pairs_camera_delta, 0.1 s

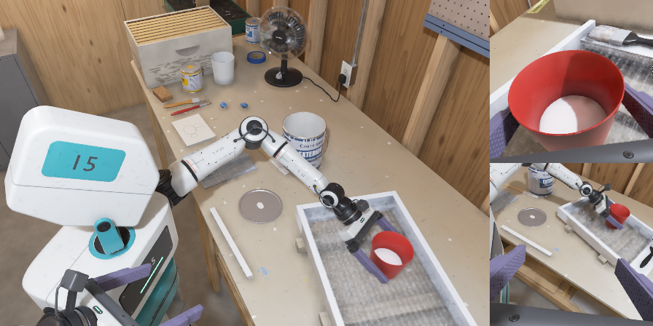R -139 234 675, 55 -3 83, 77 38 -50, 128. L 430 286 1066, 67 74 -9, -65 53 -54, 128. Camera 1057, -3 -73 -68

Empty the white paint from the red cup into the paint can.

L: position x=+0 y=+0 z=+0 rotation rx=+0.0 ry=+0.0 rz=-0.1 grip=-40
